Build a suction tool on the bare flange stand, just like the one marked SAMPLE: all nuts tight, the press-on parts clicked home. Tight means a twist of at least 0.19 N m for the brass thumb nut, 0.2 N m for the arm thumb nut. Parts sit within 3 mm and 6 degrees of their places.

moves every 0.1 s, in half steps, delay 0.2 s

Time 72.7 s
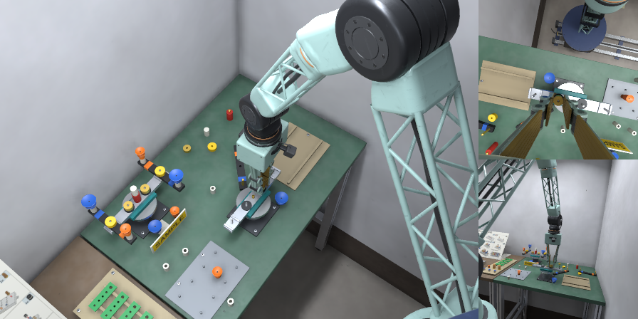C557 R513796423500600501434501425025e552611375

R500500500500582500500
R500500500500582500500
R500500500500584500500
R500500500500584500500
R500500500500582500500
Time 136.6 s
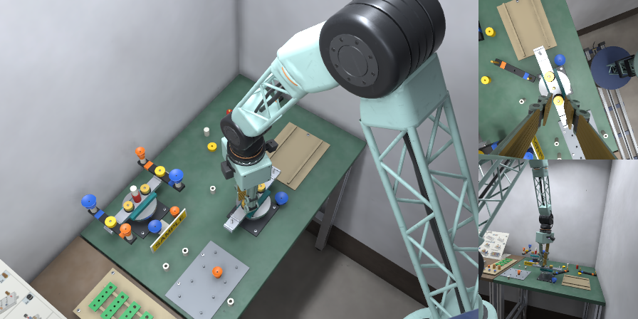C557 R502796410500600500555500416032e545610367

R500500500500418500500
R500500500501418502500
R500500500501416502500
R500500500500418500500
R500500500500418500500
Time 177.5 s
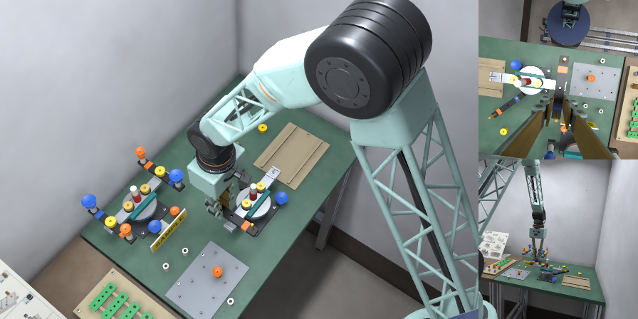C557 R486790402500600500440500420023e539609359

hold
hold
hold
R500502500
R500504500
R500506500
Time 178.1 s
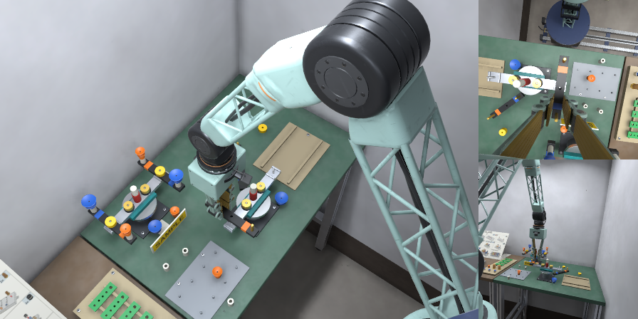C557 R486791402500600500440500420023e539610359

R500508500
R500510500
R500512500
R500510500
R500510500
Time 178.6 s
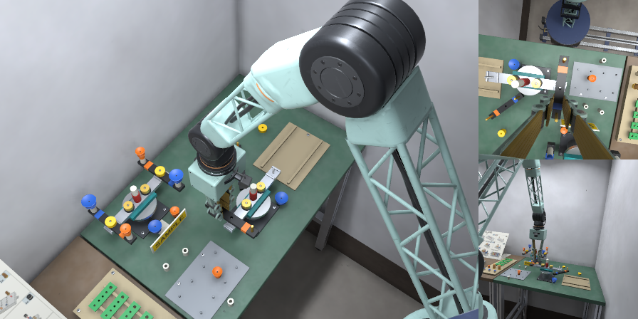C557 R486793402500600500440500420023e538611360

R500508500
R500510500500502500500
R500510500
R500510500
R500508500
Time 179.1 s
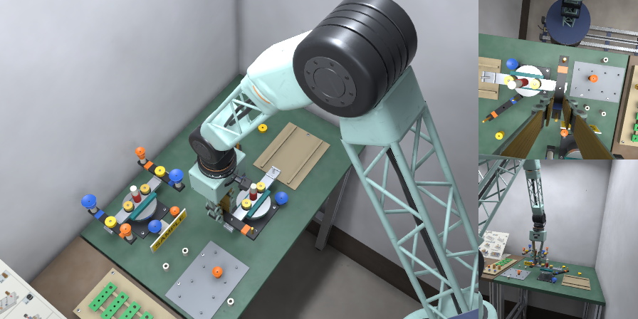C557 R486796402500600500440500420023e536612361

R500508500
R500510500
hold
hold
R500500500
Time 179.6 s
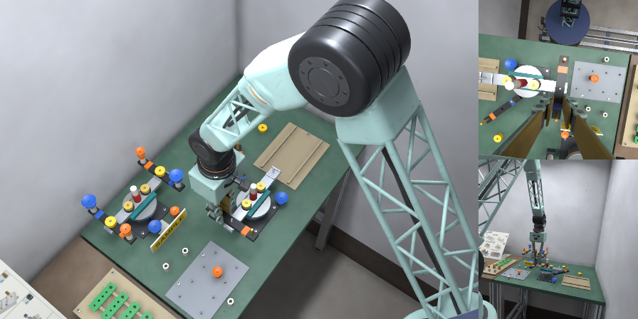C557 R486798402500600500440500420023e535613363

hold
hold
hold
hold
hold
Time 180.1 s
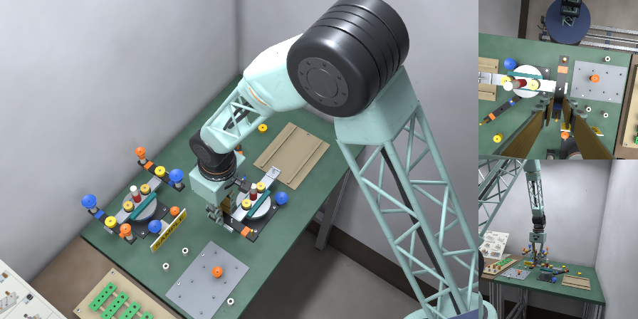C557 R486798402500600500440500420023e535613363

R500500500500500500510
R500500500500500500508
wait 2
R500494500
R501478502
R499456510500498500513
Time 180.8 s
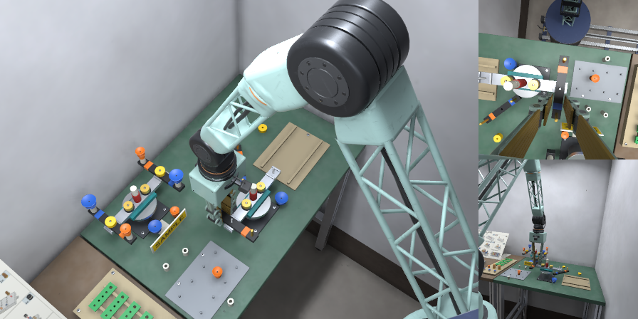C557 R486798402500600500440500420031e535613363

R496436527
R491428552499496498500
R490440582499488498500
R485460607499482498500
R483482619500478500500
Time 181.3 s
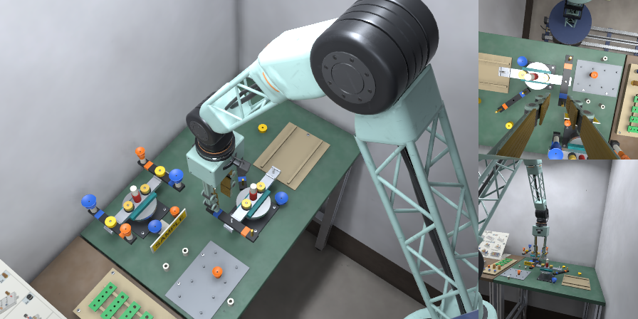C557 R484783412500600500443500418044e543609361

R483496622502476499500
R483502622502474499500
R481504623503474501500
R484504624506474501500
R485510621506474501500
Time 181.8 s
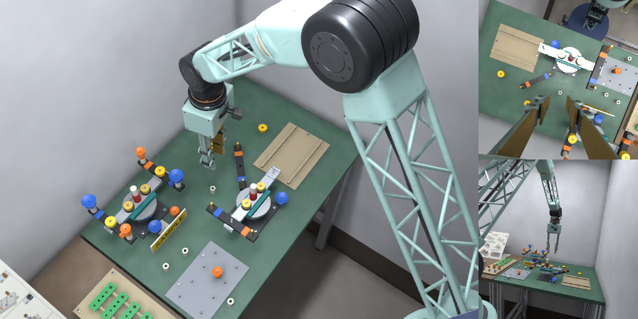C557 R479780443500600498463498407044e540619379

R484528616506474501500
R486554608506476501500
R489582584506480501500
R492602556504486502500
R496614529506492501500
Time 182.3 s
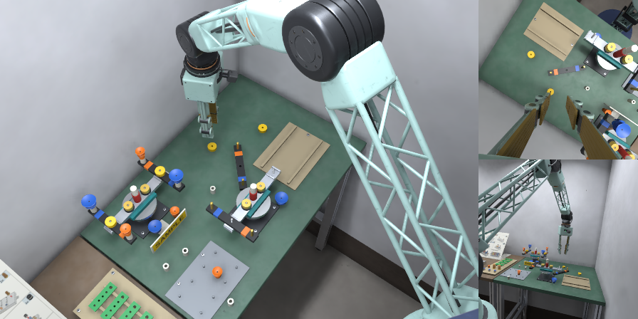C557 R476790471501600498484498401044e534636398

R498608511
R500588500
R502562499
R500536500
R500516500
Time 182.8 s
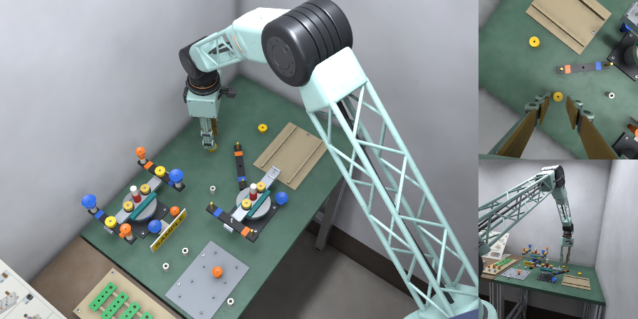C557 R475812475501600499488499401044e529648406

R500504500501500502500
hold
hold
R501514497
R501524497
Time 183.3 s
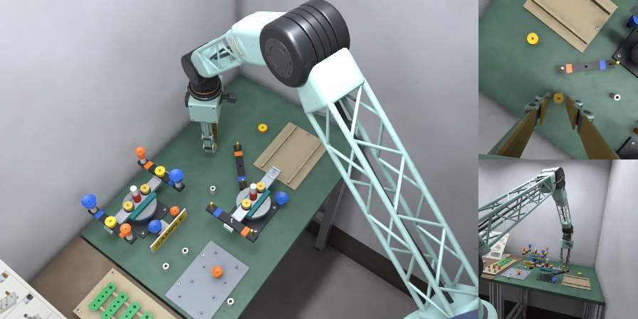C557 R475816475500600500488500401044e528650407

R500530500
R500522500
R500512500
hold
R500500500
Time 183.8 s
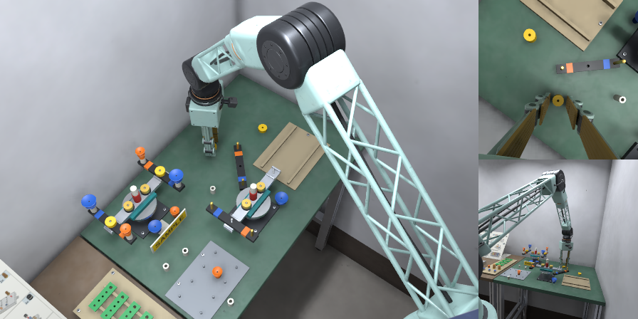C557 R475821475500600500488500401044e526653409

R500500500501500502474
hold
hold
hold
hold
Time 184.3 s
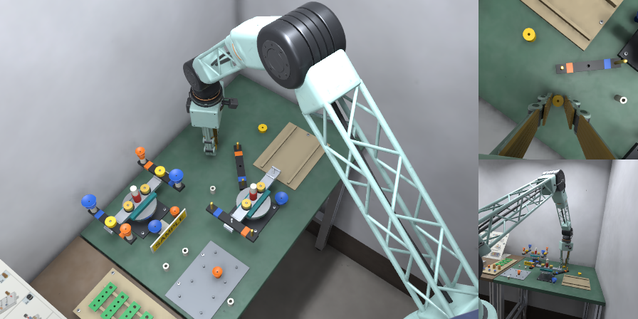C557 R475821475500600500488500401028e527653409

hold
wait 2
R500480500
R500456500
R500420500
R499400498499496498500
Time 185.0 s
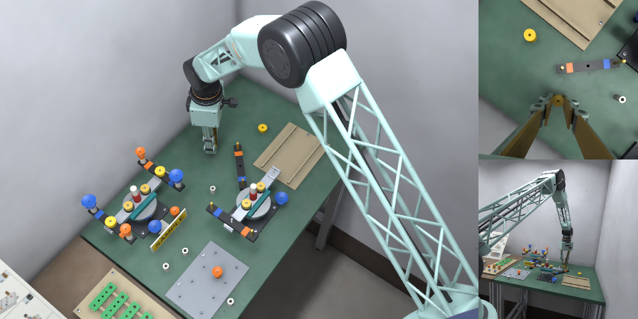C557 R475817475499600501488501401027e528650407

R503384486499480498500
R507382474499460498500
R511400452499442498500
R514426431496428498500
R517456414496422498500
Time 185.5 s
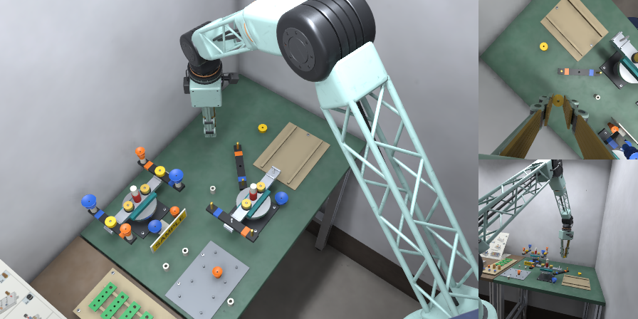C557 R477789469499600502514502401027e536633395

R520474407496422498500
R522490403496422498500
R521498402496420498500
R523500401496420498500
R523500401496422498500
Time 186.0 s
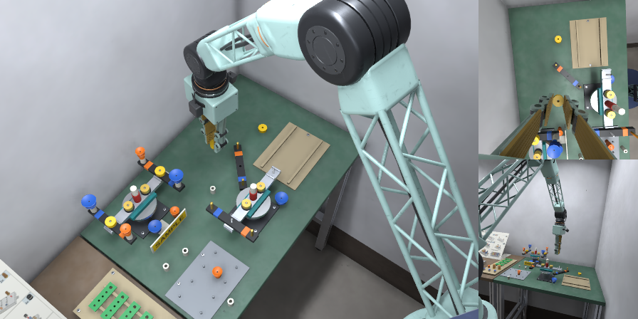C557 R482783446499600501576502435027e541619379

R521500402496422498500
R521500402496420498500
R522502399496422498500
R523504398496424498500
R524512395496434498500
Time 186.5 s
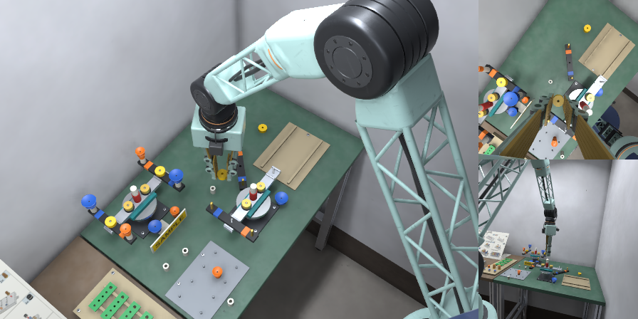C557 R487782420499600501600501502027e545609365

R522520396496450498500
R518530418497472499500
R512536449496488501500
R506528479
R501516494
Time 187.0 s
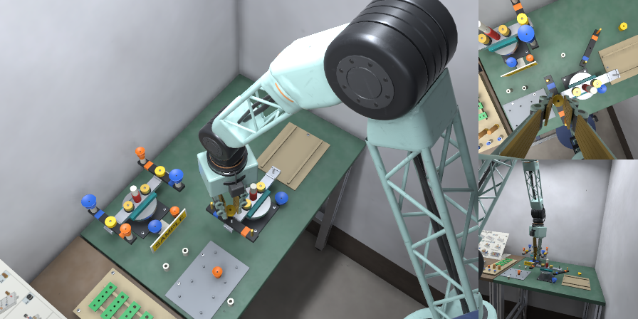C557 R492788397499600501592500539027e544606355

hold
hold
hold
R500508500
R500516500502500499500
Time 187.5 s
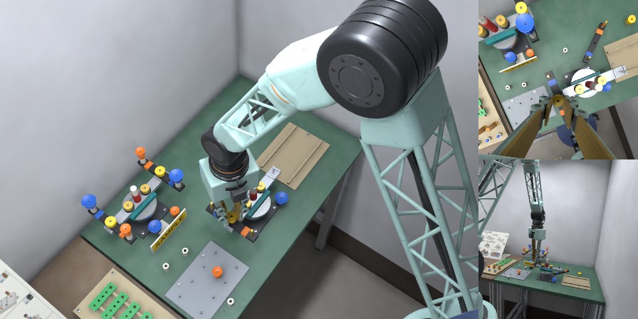C557 R493790396499600499592501539027e543607357

R500520500
R500516500
R501510502500500500500
hold
hold
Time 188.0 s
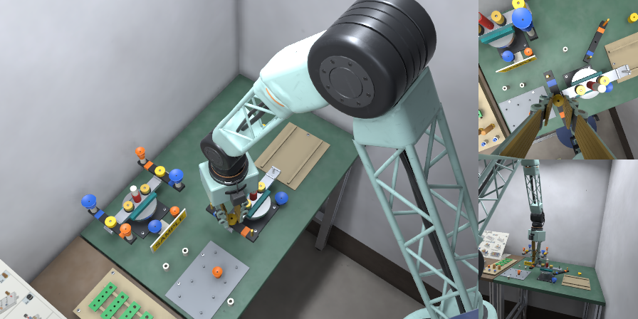C557 R493794396500600500592500539027e541608358

R500504500500534500500
R500504500500568500500
R500504500500584500500
R500502500500584500500
R500502500499584498500
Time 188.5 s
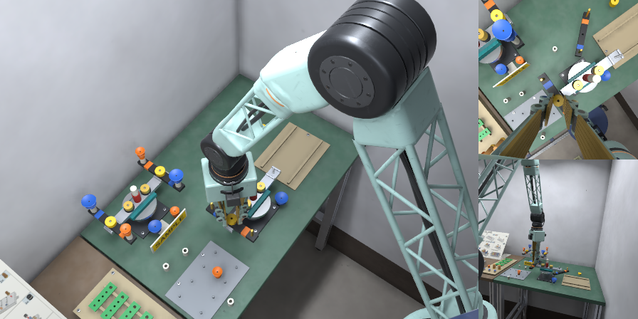C557 R493794396500600500600500501027e541608358

R501502502499584498500
R501502502500584500500
R500502500500584500500
R500502500499584498500
R500502500499584498500
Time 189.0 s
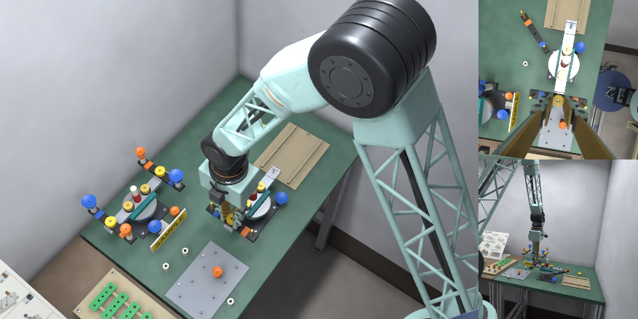C557 R492794396500600500578500437027e541609358

R501502502500584500500
R503502501500584500500
R502502499499582498500
R502502499499582498500
R502502499499584498500
